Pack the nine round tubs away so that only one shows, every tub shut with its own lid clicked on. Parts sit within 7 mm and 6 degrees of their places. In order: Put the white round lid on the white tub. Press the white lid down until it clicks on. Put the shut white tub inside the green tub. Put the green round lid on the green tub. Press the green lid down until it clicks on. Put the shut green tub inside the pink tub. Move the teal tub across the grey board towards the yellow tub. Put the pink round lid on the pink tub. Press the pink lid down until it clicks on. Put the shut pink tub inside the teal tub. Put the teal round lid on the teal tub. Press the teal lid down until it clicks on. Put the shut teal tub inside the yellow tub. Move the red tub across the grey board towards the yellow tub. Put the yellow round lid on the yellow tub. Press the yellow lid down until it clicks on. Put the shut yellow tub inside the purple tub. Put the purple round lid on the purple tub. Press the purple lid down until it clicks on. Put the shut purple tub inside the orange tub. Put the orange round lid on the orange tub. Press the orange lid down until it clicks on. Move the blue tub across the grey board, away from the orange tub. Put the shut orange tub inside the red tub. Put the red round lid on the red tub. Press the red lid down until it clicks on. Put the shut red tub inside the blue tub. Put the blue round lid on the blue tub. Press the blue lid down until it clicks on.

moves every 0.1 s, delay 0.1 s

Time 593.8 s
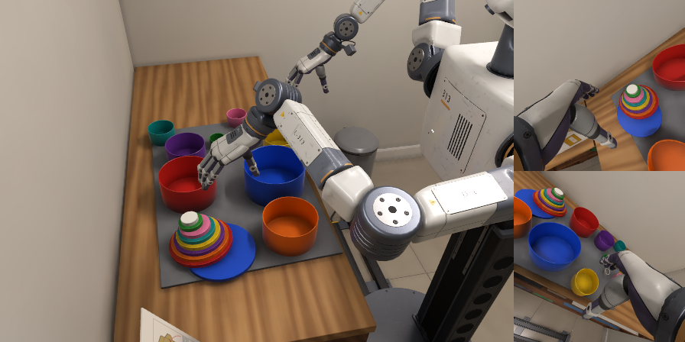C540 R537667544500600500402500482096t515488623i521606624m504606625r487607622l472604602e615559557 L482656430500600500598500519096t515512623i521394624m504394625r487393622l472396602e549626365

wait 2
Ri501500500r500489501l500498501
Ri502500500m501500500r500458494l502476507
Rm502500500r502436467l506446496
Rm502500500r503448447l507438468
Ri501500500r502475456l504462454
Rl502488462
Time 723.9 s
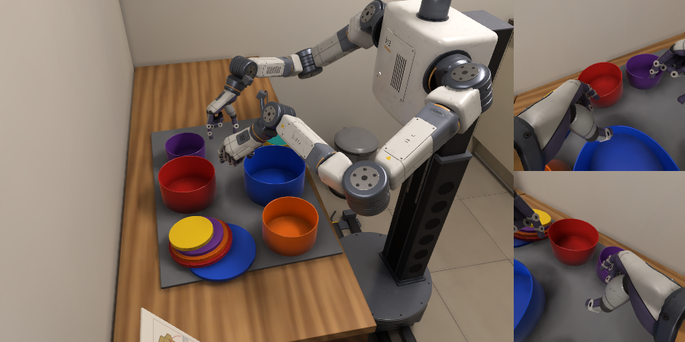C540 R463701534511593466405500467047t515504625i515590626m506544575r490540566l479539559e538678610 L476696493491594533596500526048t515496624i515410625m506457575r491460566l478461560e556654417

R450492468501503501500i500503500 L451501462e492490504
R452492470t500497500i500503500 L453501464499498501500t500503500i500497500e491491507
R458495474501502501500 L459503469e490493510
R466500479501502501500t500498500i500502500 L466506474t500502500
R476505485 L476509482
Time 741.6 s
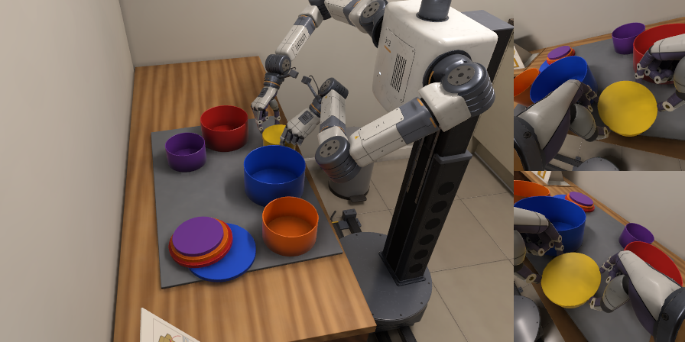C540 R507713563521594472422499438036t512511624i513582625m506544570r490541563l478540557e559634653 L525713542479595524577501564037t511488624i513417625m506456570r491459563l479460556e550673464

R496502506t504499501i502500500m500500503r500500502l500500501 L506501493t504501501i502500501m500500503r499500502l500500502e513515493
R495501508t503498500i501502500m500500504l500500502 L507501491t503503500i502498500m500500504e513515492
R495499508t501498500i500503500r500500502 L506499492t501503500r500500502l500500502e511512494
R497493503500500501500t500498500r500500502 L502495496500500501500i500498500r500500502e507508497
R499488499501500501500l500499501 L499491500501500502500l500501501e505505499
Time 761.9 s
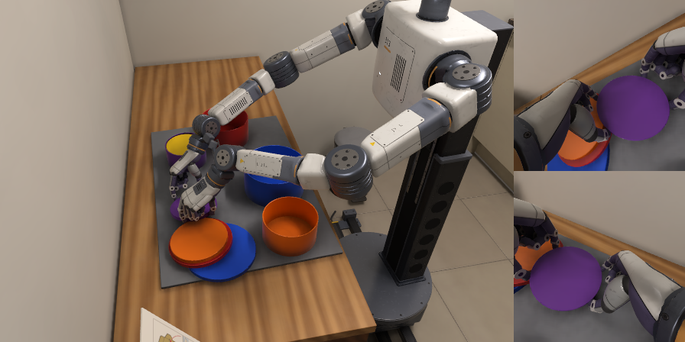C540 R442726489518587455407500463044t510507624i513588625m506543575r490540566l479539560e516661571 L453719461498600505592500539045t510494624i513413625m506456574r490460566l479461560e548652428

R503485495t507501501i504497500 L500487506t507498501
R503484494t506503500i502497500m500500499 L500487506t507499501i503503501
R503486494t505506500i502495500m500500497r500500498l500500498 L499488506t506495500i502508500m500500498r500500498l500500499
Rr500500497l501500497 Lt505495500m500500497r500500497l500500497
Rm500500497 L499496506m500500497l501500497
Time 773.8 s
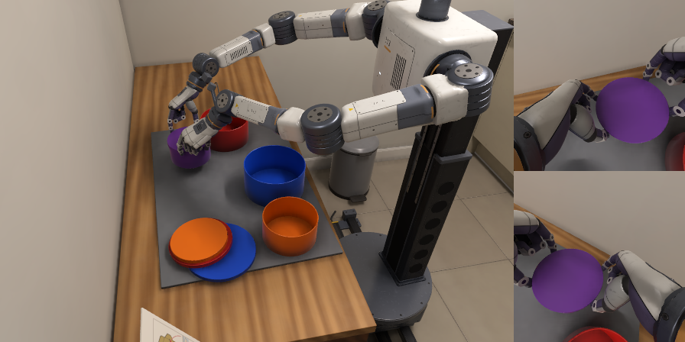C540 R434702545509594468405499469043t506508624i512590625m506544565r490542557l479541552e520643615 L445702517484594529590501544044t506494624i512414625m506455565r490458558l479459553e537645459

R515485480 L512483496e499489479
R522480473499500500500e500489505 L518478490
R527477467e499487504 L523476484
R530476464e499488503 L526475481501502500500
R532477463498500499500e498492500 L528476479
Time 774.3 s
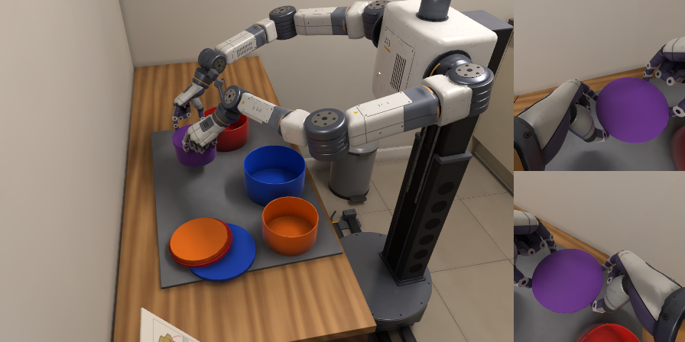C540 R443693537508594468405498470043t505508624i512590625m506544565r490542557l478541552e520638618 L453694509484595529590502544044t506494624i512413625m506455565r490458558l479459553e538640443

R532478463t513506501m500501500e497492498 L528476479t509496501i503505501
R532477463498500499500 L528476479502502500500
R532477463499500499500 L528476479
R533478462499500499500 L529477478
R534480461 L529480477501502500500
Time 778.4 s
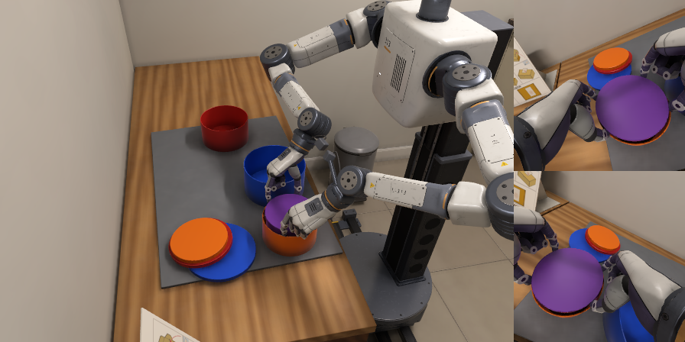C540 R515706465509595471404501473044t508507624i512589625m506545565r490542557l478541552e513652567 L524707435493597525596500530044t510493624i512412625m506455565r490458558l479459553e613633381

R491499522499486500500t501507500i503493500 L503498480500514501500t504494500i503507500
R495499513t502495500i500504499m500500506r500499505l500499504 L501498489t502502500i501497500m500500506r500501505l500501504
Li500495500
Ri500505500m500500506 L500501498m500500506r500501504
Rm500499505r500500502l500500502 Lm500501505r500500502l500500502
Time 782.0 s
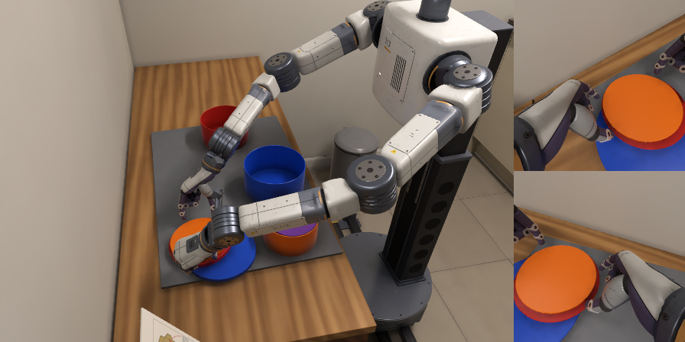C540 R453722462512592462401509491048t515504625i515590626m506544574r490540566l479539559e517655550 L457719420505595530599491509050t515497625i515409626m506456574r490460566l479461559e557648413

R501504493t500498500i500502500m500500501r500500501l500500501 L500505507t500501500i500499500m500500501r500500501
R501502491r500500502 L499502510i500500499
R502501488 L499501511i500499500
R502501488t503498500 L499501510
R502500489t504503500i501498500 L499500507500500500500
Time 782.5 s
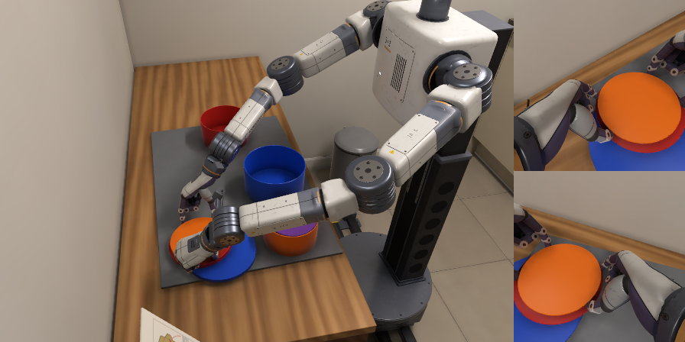C540 R454723460512592462401509491050t511503624i515591626m506544574r490540566l479539560e518655547 L457721423506595530599491509050t513498624i515409625m506456575r490460566l479461559e557649413

R502499491t505506501i501495501m500500497r500500497l500500498 L499498506t503499500
R502496493l501500497 L499496505t504497500i502503500m500500499r500500499
R502493493m500500497r500500497 L499494505t504494501i502506501m500500497r500500497l500500498
R502489494m500500497r500500497l501501497 L499491505
R503485495 L500488506t504496501i502504501m500500497r500500497l500500497
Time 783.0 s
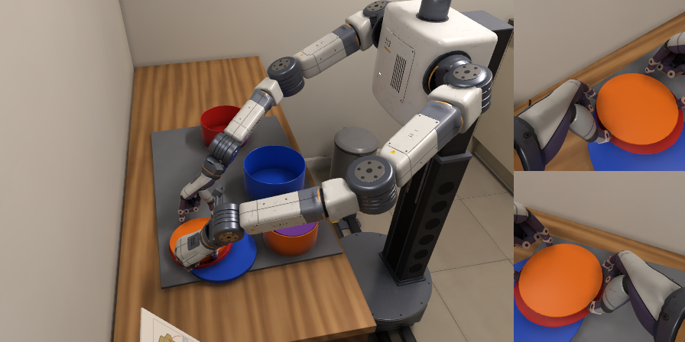C540 R453722459512592462401509492049t509503624i513591626m506544571r490540563l479539557e518654545 L457719423505596529599491510050t511497624i513408625m506456573r490460565l479461558e557647412

R503484495m500500497r500501498 L500486507m500500497r500500497
R502486495m500500497r500501498l500501498 L500488506t505496501i503505501m500500497l500499498e500490496
R502491494 L499492506m500500497r500499498l500499498
Lm500500497r500499498
hold
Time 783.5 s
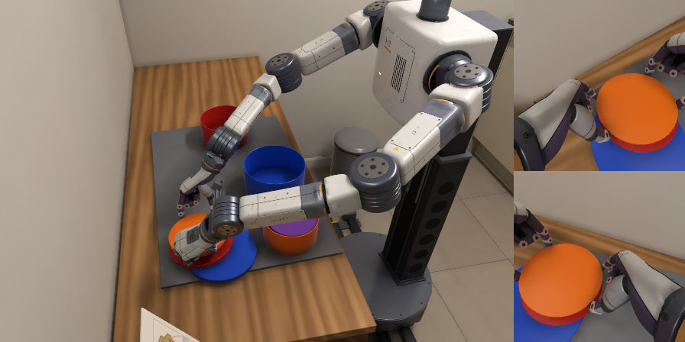C540 R454717459511592462401509492049t509503624i513591626m506544567r490541560l479541554e517652547 L457714424505596529599491510050t510497625i512408625m506456568r490460561l478460555e558644410

hold
R505492495499498500500 L505495507501499500500
R509487496500496500500e494492507 L511490507501497500500
R515480496500493500500e491489514 L521484508502494500500
R521477496500490500500e490487518 L530481509502491500500
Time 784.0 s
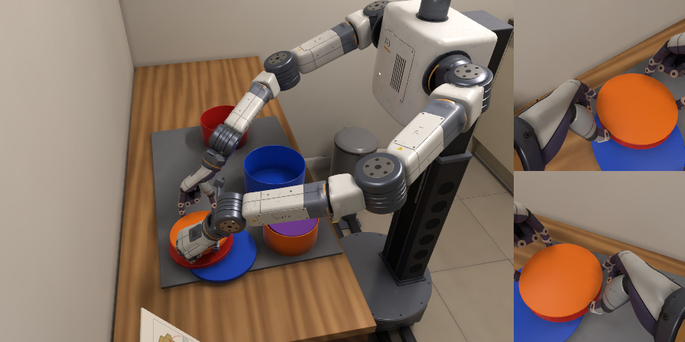C540 R456714459512592464401509488049t509503624i513591626m506544566r490541560l479541554e515650550 L461712424504595529599491514050t510497625i513408625m506456567r490459560l478460554e562641405

R527474496500486499500e491489521 L539478510502488500500
R531472497501484499500 L546476512503486500500
R534472496501482499500 L552476513503484499500
R536474496501481499500 L554477514503483500500
R539479495501480499500 L556483514503482500500
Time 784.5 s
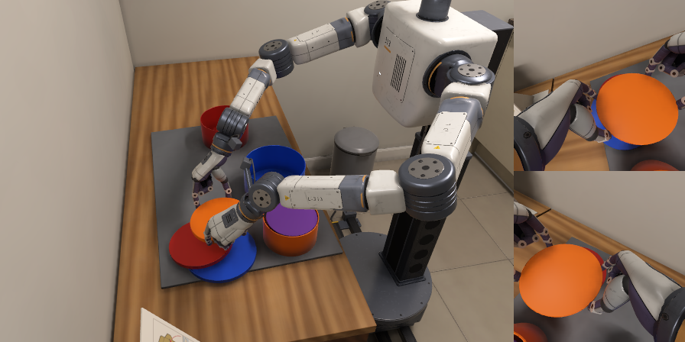C540 R469702460521593470407510465049t509503624i513591626m506544566r490541560l479541554e511645561 L482701427497595532592490538050t510497625i513408625m506456567r490459560l478460554e580630390

R541485495501479499500 L557488515504481500500
R542490493501479498500e498495508 L559493516504480499500
R542493493501479498500e498495504 L558495517503481500500
R543494493501479498500 L556497517503481500500
R543495493501479499500 L554497517503482500500
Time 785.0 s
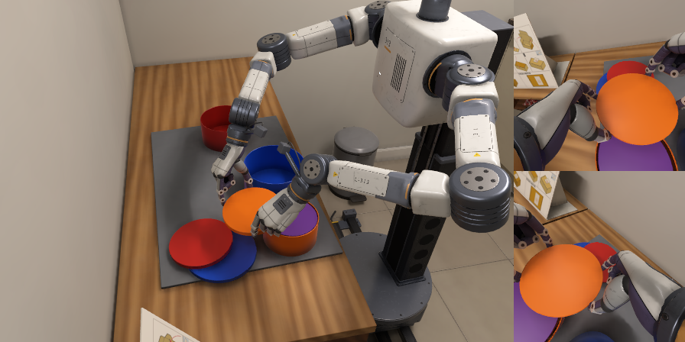C540 R484698460529594480420512440049t508503624i512591626m506544566r490541560l479541554e510643565 L506698432487594533578489562050t510497625i512408625m506456567r490459560l478460554e595630384

R541496493501481499500 L549497516503483500500e519500496
R538498492501483499500 L543498515502485500500
R533500493501486498500 L535501512502488500500
R528503493501488498500 L528503511502490500500
R522505494500491499500 L520506508502493500500
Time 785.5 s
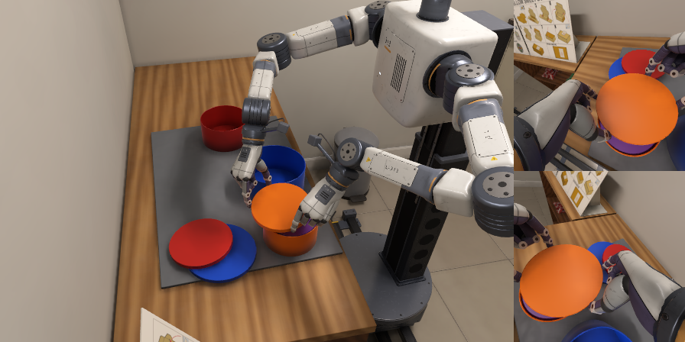C540 R500697459533594491440514421049t508503624i512591626m506544566r490541560l479541554e510643564 L529698438479593531558486580050t510497625i512408625m506456567r490459560l478460554e606631382

R517506495500493499500 L513506507501495500500
R512505497 L505504505
hold
hold
hold
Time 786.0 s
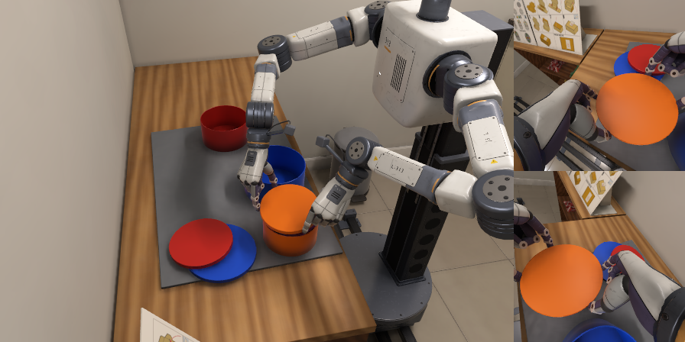C540 R503699458534594494444515418049t508503624i512591626m506544566r490541560l479541554e510644564 L533700439478593531554485583050t510497625i512408625m506456567r490459560l478460554e607632382

R507506496499499498500 L498504502
R507512496 L498510501499501500500
R507515496498499498500 L498513501
R506513496 L497511502
R506509498 L497507503
R507505499 L498504504
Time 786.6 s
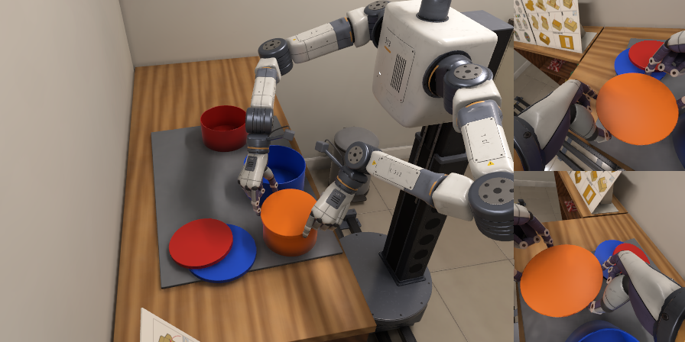C540 R504704458535593492444514418049t509503624i512591626m506544566r490541560l479541554e511648564 L533704439479593530554486583050t510497625i512408625m506456567r490459560l478460554e606634382

R508502500e499498500 L499501505
R508501500 L499500506
R508501500498499500500 L499501506498500502500
R508503501496499502500 L499503506496500503500
R508504501494499503500 L499503506495501504500
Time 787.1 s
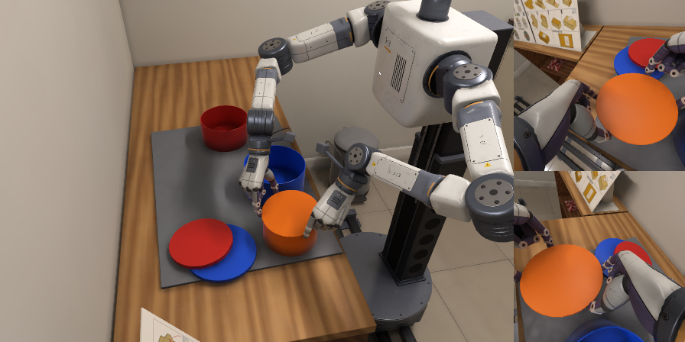C540 R504706459534594491444513418049t509503624i512591626m506544566r490541560l479541554e511648566 L534706440478594528554487584050t510497625i512408625m506456567r490459560l478460554e604636383

R508504501493499503500 L499503506495501505500e489505503
R508505500493499503500 L499504506495501505500
R508505500494499503500 L499504505495501505500
R507505499 L498504504
R506504498r500501500 L499503503498501502500t505496500r500499499
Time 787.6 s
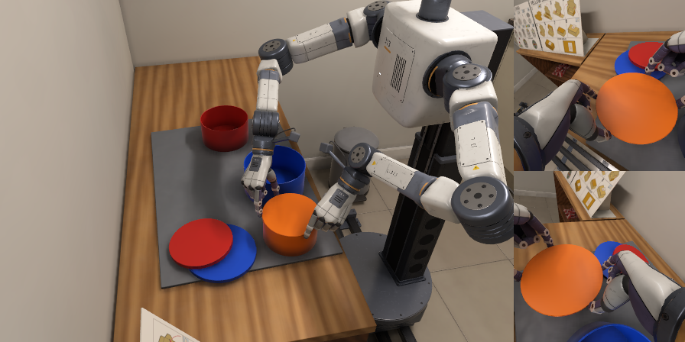C540 R505708460528594483444502417049t509504624i512592626m506544566r490541560l479541554e512651571 L535708441473594520554498584049t510496625i512408625m506456567r490459560l478460554e600638384

R500503501t506502500i503496500m500500502r500500501l500500501 L504502499t505498500i503504500m500500502r500500501l501500501
R494501505t506498500i503499500m500500505r500499503l500500503 L509501495t505502500i503501500m500500505r500501503l501501503
R491500507t506496500i503502500m500500506r500497504l500499504 L511500493t504505500i502499500m500500506r500503504l501502503
R492498506499500500500t503496500m500500506 L509499494i501497500m500500506r500502503l500502503
R495493503r500500502 L503494497500500501500r500500502l500500502
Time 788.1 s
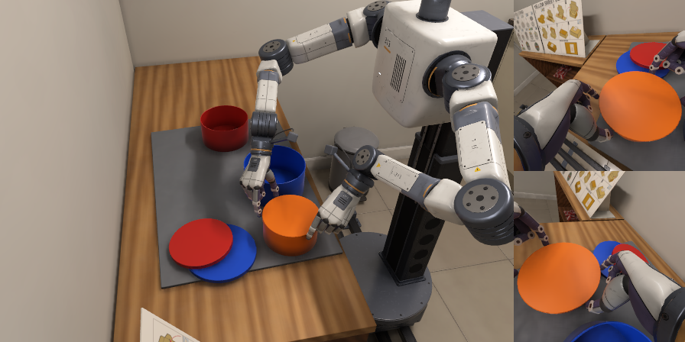C540 R503709462529594482445501417050t514502624i515592626m506543571r490540562l479540556e512652572 L537709440472594519555499584050t514497625i515408625m506456571r490460562l479461557e603638383

R499489501498500501500i500501500l500500502 L497490500499500501500i500499500
R505489496r500501501 L490489505r500499501
R512493492r500500502 L486492509r500500502l500500501
R514498490r500500502l500499501 L486498509r500500502
R512502492r500501501 L489502507
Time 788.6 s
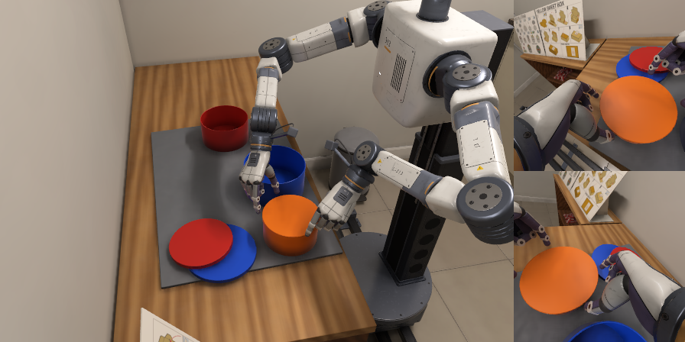C540 R504705461528594480445499417054t515500624i515594626m506543574r490540565l478540559e512651573 L535705441471594518555501583054t515500624i515406625m506456575r491460565l479461559e602638383

R507506495 L494506504
R503509498 L498508502
R500510500 L500510501
R500513501 L500510500
R500515501e501504500 L499512500e495503503
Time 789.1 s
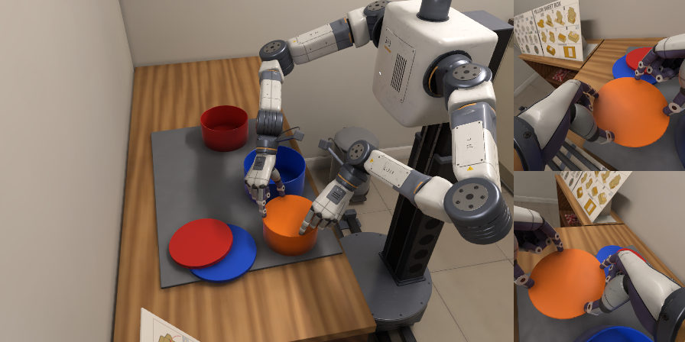C540 R507706459528594480445499417055t516499624i515594626m506543574r490540566l478539560e512652571 L532706443470594518555501584056t515502624i515405625m506456575r491460566l479461559e598640385

R501517500 L499513499
R501517500t499501501 Lt500497501
Li499503501
R501512501t498501501 L498508499t500496501
R501506501t498501500 L498504499
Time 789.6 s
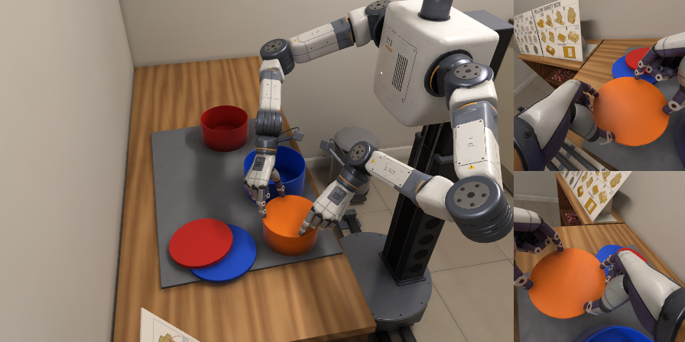C540 R507706459529594481445500416055t516499625i515595626m506543574r490540566l478539560e512651570 L533707443470593519555501583057t515502624i516404625m506456575r491460566l479461559e598639385

R501501500i500499500 L498499499t500497500
R499496501t499504500i500494501m500500498r500500499l501501498 L500495499t500493501i499506501m500500498r499499498l500500499
R495494504i500493501m500500497r500500497 L505493496500499500500i500506501m500500497r500500497l501500497
R489494508t500505500m500500497l501500497 L510493493m500500497r500500497
R487498510t500497499i500504499m500500502r500500501l500500501 L514498491m500500497r500500497
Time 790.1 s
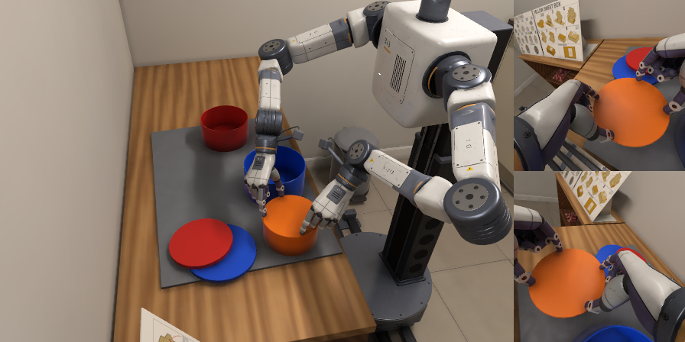C540 R506705460528594481445500417048t515503625i515590626m506544572r490541564l479540558e512651572 L533705442471594518555501584048t515497625i515410627m506456572r490460564l479461558e600638384

R487502509i500505499 L514502491t500505499i500494499m500500502r500500502l500500503
R491503505t500495500l500500502 L509504494t500500499i500499500m500500502l500500502
R495502502 Lt500498500i500501500m500500499r500499500l500499500
Lm500500497r500500497l500500497
Lt500504500i500497499m500500502r500500501l500500501
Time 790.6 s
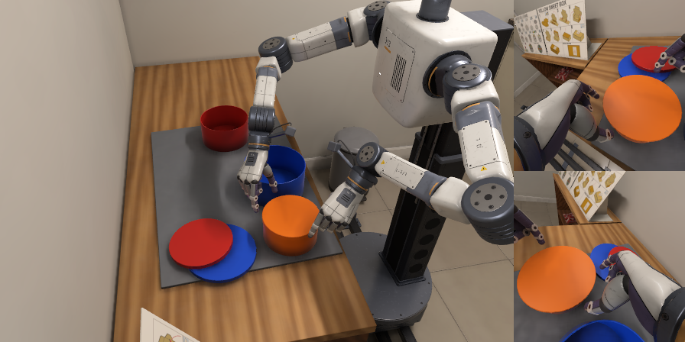C540 R502705462528594480445499417055t515499625i515594625m506544574r490540566l479539559e511650574 L538705439471594518555501584048t515496625i515410626m506456572r490460564l479461558e605637383

Ll500500502
Lr500500502l500500502
Lr500500501l500500501
R501501500
hold
R501501500
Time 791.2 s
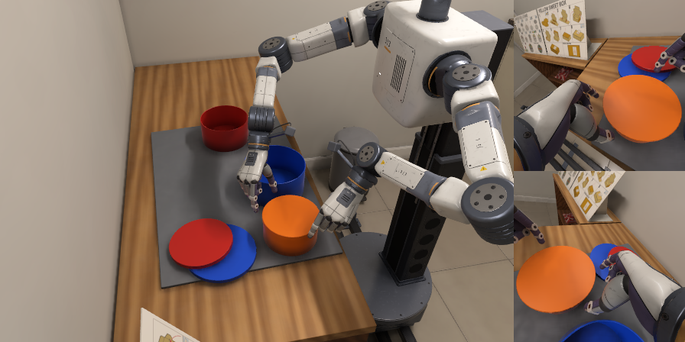C540 R502705462528594480445499417055t515499625i515594625m506544575r490540566l479539559e512651574 L538705439471594518555501584054t515500625i515406625m506456574r490460566l479461559e605637383

hold
hold
R500506499t500501500i500497500 L499505499t500499500i500502500
R500510499t500506501i500493501m500500498r500500499l500500499 L499511499t500494501i500507501m500500498r500499498l500500499
R501512498t500501500i500498500m500500499r499500500l500499500 L498513500t500499500i500501500m500500499r499500500l501500500
R503509498t500505500i500495500m500500498r500500499l500500499 L497510502t500495500i500505500m500500498r500500499l500500499
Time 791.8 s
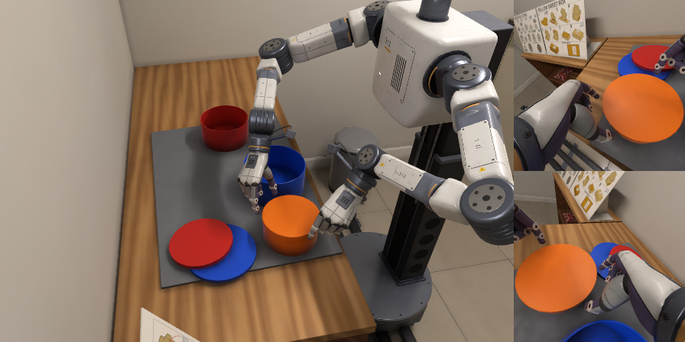C540 R502708462528594480445499417049t515502625i515589626m506544573r490540565l479539559e512652574 L537708439471594518555501584049t515497625i515410626m506456573r490460565l479461559e604639383

R507506495500503500500t500498500i500501500m500500501r500500501l500500501 L493505505500498500500t500503500i500499500m500500501r500500501l500500501
R511502493500505500500t500504500i500495500m500500499r500500499l500501499 L489502508500495500500t500497500i500505500m500500499r500500499l500500499e477504505
R514500491500507500500t500499500i500503500m500500501r500500501l500500501 L486500510500493500500t500501499i500498499m500500501r500500501l500500501
R514500491500507500500t502498500i500501500 L486499509500493500500t502502500i500499500
R513499492499505499500t505502500i501496500m500500499r500500499l501500500 L488498508500495500500t506497501i502503501m500501500r500499500l501500500
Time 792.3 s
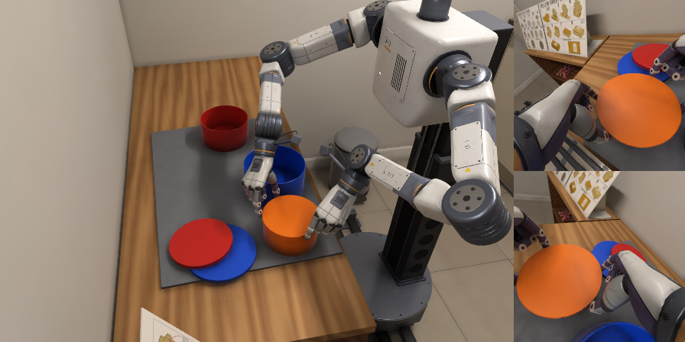C540 R505710460526594479438499421050t506502624i513590625m506544574r490540566l478539559e513654572 L534710441470594515548501588051t505498623i512409625m506456573r490460566l478461559e596641386

R510498493499502499500t509505501i502492500m500500497r500500497l501500497 L490497506i503505501m500500497r500500497l501500497
R509496494 L492495504t512496502i503507501
R509492494t512504502i503494501m500500497r500500497 L493492504t513496502i504508501m500500497r500500497
R509486495t512502502i503496501m500500497r500500497l500500498e497493498 L493486505t513495502m500500497r500500497l500500497
R508482497t512501502i503497501m500500497 L493481507m500500497
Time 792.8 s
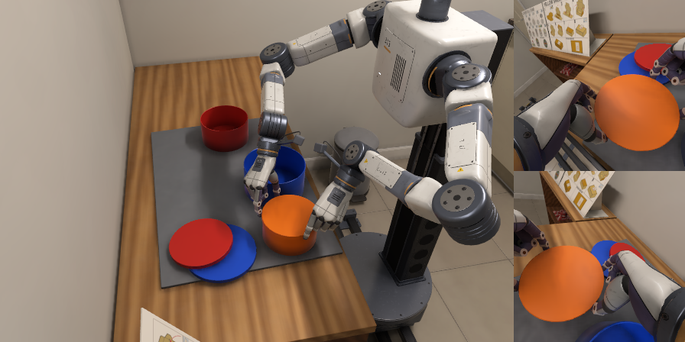C540 R505708460525594479436500423049t502503623i512590625m506544569r490540562l479539556e513654572 L533708442471595514546500589050t502498623i512409625m506457570r490460562l479461556e594641386

R507480500t512500502m500500499r500501499l500501499 L492479511m500500497r500500497
R506481503t512503502i503493501l500501499 L491480514m500500497l501499498
R505483505t513504502i504492501m500500499r499501499l500501499 L489483515
R505487505m500501498r499501498l500501498 L489486515m500499498r500499498l500499499
R507492501t513504502m500500497
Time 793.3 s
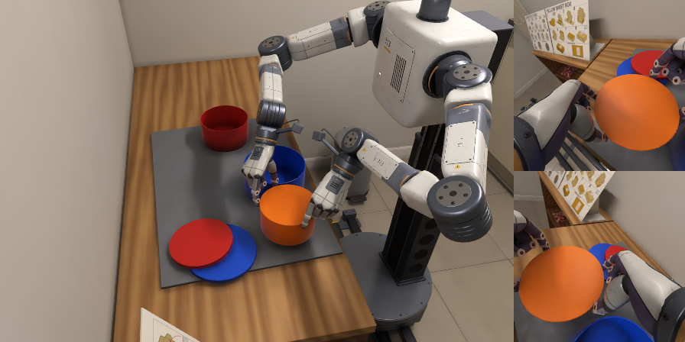C540 R504700464525594478436499423049t502503624i512590625m506544567r490541560l478541554e511649576 L531701445471595514546501589050t502497623i512409625m506456566r491460559l479460553e590640387

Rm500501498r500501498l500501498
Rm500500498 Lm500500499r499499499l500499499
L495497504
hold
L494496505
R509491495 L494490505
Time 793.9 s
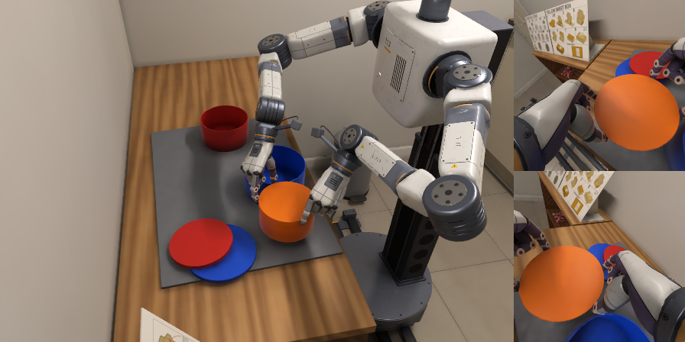C540 R503700464525594478436499423049t502503624i512590625m506544564r490542558l478542552e511649577 L531700446471595514546501589050t502497623i512408625m506456564r490458557l478459552e589640388

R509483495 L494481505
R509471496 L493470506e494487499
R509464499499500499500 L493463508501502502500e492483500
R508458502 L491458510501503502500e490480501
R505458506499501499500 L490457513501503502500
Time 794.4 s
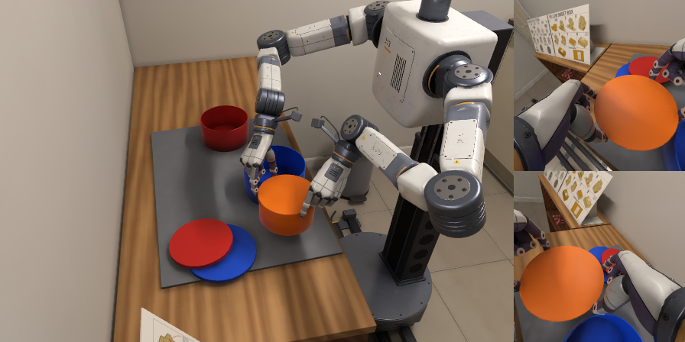C540 R503690465525594478435499424052t502501623i512592625m506544564r490542558l478542552e509643579 L530690447471595515547501588053t502499623i512407625m506456564r490458557l478459552e587634387

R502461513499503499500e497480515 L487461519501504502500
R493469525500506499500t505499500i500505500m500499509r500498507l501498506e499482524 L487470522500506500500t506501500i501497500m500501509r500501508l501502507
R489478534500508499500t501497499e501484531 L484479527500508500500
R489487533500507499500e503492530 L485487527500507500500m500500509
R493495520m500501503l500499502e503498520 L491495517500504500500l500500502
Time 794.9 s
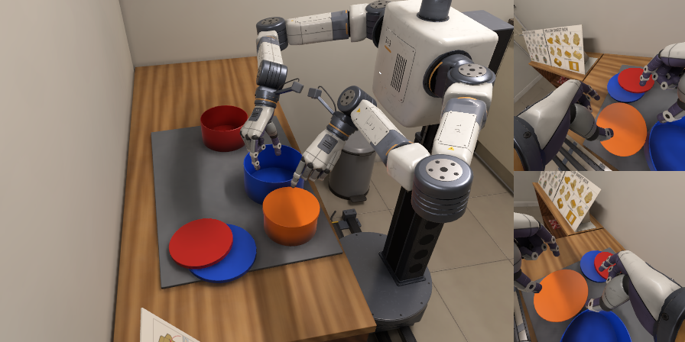C540 R502675475524594475429499429048t515503625i515590626m506543572r490540564l479540558e509636589 L524675457471594518555501584048t515497625i515410626m506457572r490459564l479461558e576629392

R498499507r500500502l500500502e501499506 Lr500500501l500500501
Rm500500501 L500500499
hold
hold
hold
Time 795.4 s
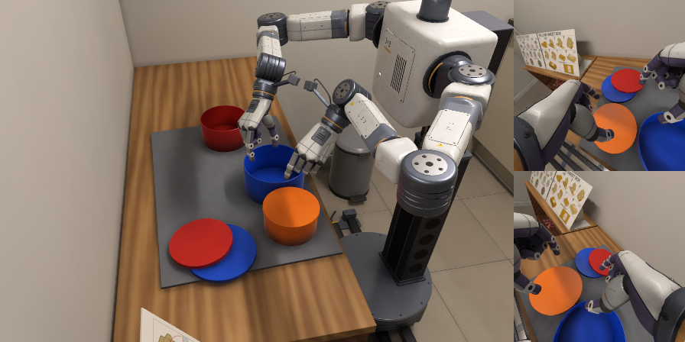C540 R501674478524594475428500430049t515503624i515591626m506543574r490540566l479539560e509635591 L522674460471594519556501583049t515497624i515409626m506456575r490459566l479461560e574629393

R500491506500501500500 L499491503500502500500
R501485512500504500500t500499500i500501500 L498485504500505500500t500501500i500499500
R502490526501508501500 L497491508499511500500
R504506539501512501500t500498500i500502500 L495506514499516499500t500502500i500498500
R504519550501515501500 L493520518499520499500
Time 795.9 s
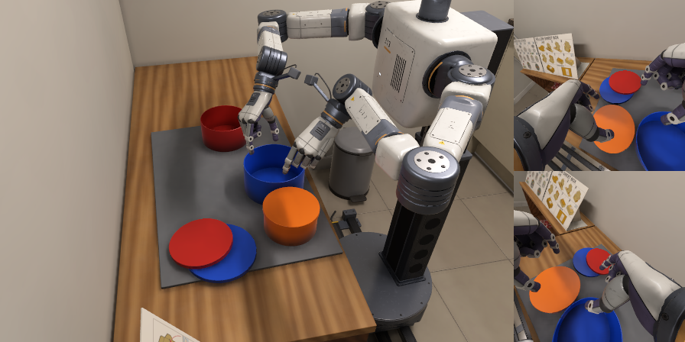C540 R501671484521594474424499435050t515502624i515592626m506543574r490540566l479539560e511634598 L521671462473594521564501577050t515498624i515409626m506456575r490459566l479461560e575628393

R503526553501516500500 L492526519499522499500
R503529555502516500500e522510545 L492529519499523499500e504509499
R504529553502516501500t500499500i500501500e524508543 L493528519499522499500t500501500i500499500
R505528553502516501500 L493528518499522500500
R504528552502516501500t500498500i500501500 L493528518499521500500t500502500i500499500
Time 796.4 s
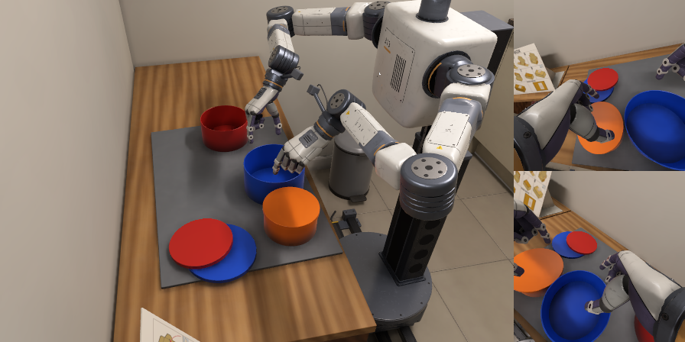C540 R502683509513595471409499458053t515501624i515593626m506543574r490540566l479539560e521639620 L518683471484595526586501550053t515499624i515407626m506456575r490459566l479461560e576632393

R504528546502514500500 L493528516499519500500
R503527537501511500500 L494526514500516499500
R502524526501508500500 L496524509500511499500
R501518516501505501500 L498519505500507500500
R501511507 L499511502
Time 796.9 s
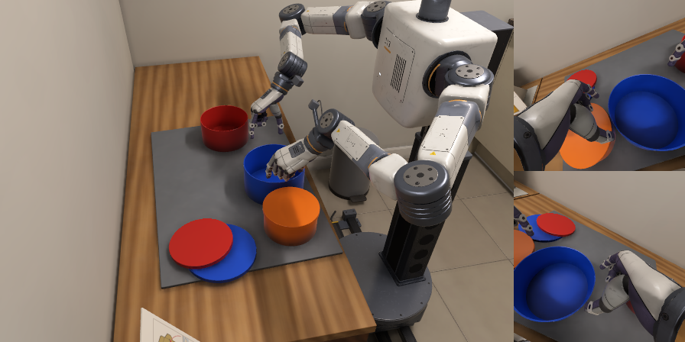C540 R503695528507595471403499476055t515499624i515594626m506543574r490540566l479539560e532643631 L515695478492595529597500526055t515501624i515406626m506456575r490459566l479461560e575638394

hold
hold
hold
R499509499t500503500i500497500 L501510500t500497500i500502500e499502501
R499517498500500499500t501505500m500500499r500500499l500500499 L501518500t500496500i500503500m500500499l500500499
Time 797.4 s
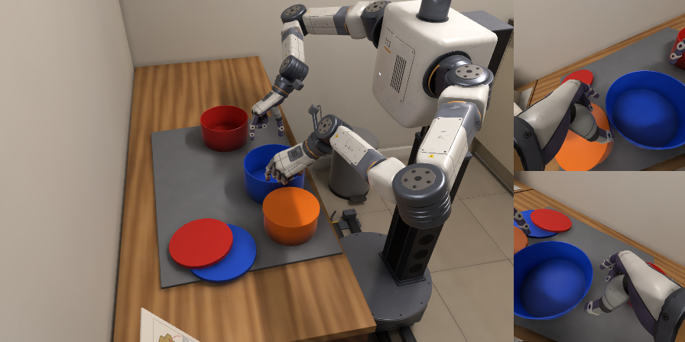C540 R503698529506596471403499477054t515499624i515593626m506543574r490540566l479539560e532644631 L515698478492595529597501524054t515501624i515407626m506456575r490459566l479461560e575638394

R500521498t500503500m499500500r500500499e499507496 L500522501t500497500i500502500l501500500
R500517497t500504500i500498500m500500499 L499518502t500496500i500503500l500500499
R500513497t500499500i501500500m500500501r500500501l501500500 L499513503t499500500i500499500l500500501
R501509497t500499500r500500501 L500509503i500500499m500500501
R502505495i500501500 L499505506t500501500i500499500
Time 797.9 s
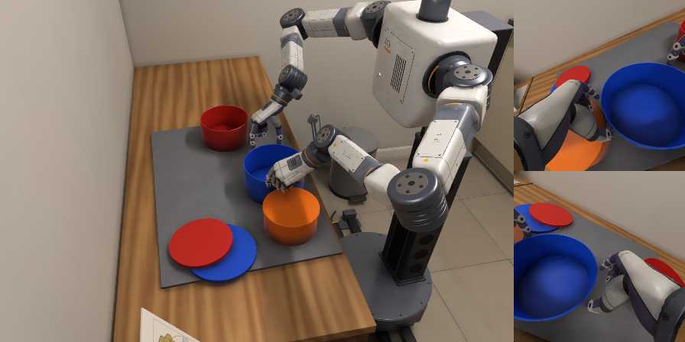C540 R503706527507596471403500477049t515503624i515591626m506543574r490540566l479539559e532648630 L515706479492595529597501524050t515497624i515409626m506456574r490459566l478461560e574643395

R503502491 L498502509l501500500
R502501489 L497500510
R501500490 L497499509
R502498492 L499498508
R502497494t505501501 L499497506t504500500
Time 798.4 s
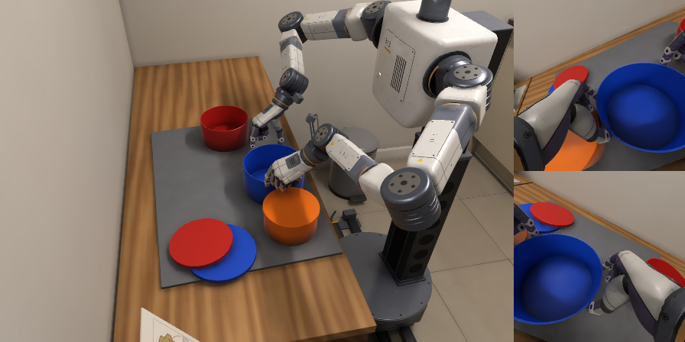C540 R504706525506596472403500477051t511501624i512591625m506543575r490540566l479539559e530649627 L514706482492596528597501525051t511498624i513408625m506456575r490459566l479461560e572644397

R502495495t506502501 L499495505t506500500i503501500
R502492496t505506501i503495501m500500498r500500498l500500499 L500492505
R503488496m500500497r500500497l500500497 L501488505t508500500
R503486496m500500497 L501486505t509500501i504502501
R502486496m500500497r500500497 L500485505t509500501e495490502
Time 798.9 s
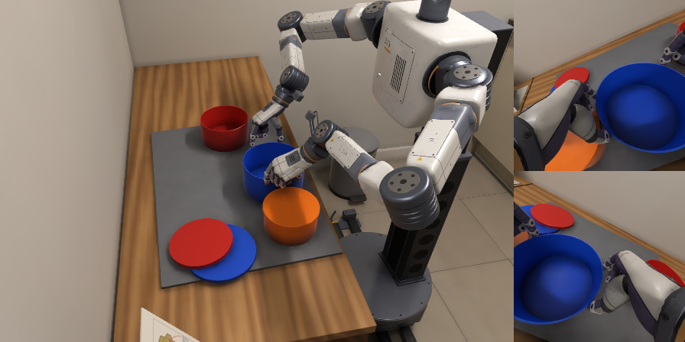C540 R504703524506596472402500478049t509503624i512592625m506543572r490540564l479540557e529648627 L514703482492596528597501525051t511498624i512408625m506456575r490459566l479461560e571642397

R501487495m500500497r500500497l500500498 L499487505t510499501i505502501
R502491495 L500491505t510499501i505502501
Rm500500497r500501498l500501498 Lt511499501i506502501
hold
Lt511498500
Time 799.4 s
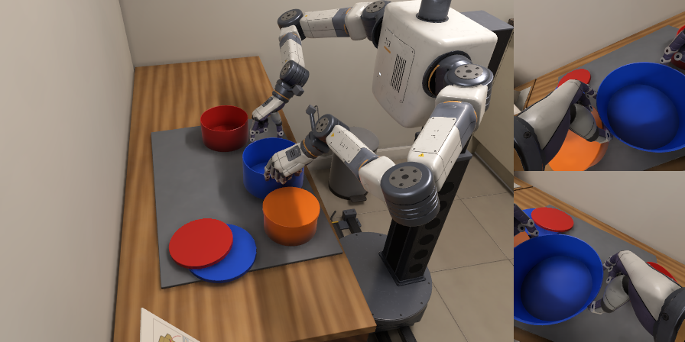C540 R504699525506596472402500478049t508503624i512592625m506544568r490541560l479541554e529647627 L514700482492596528597501525051t514499625i515409625m506456575r490459566l479461560e571640397

Lt504497500i502504500m500500499
R498498496 L495497507t502495500i501506500m500500497r500500498l500500498
R491497497 L488496508r500500497
R480496499e497492500 L478496509501501500500i502504501m500500497l501500497
R469497500499498500500e496490501 L469497510t504496501i503503501m500500497r500500497l500499498
R459498502e495490498 L459498512501500500500t504497501r500500499
